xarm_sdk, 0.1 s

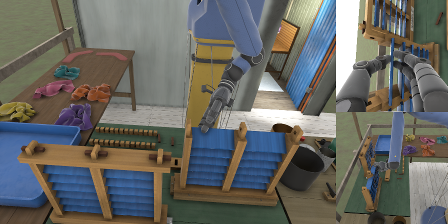R 866 -177 1124, 73 -43 -53, -58 2 -81, 2, tips 0 -13 176, 15 12 177, -15 12 177. Base. Camera 1442 -305 1613, -81 -2 -59, -5 100 4
arm.set_servo_cartesian([865.9, -177.3, 1123.6, -123.2, -13.6, -111.8])
arm.set_gripper_position(11)
arm.move_thumb(0.0, -12.6, 176.1)
arm.move_index(15.2, 11.8, 177.1)
arm.move_middle(-15.2, 11.9, 177.3)
base.move(0.0, 0.0, 0.0)

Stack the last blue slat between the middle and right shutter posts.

arm.set_servo_cartesian([866.0, -177.2, 1122.8, -123.2, -13.5, -111.7])
arm.set_gripper_position(0)
arm.move_thumb(0.0, -11.6, 176.1)
arm.move_index(15.2, 10.7, 177.1)
arm.move_middle(-15.2, 10.9, 177.3)
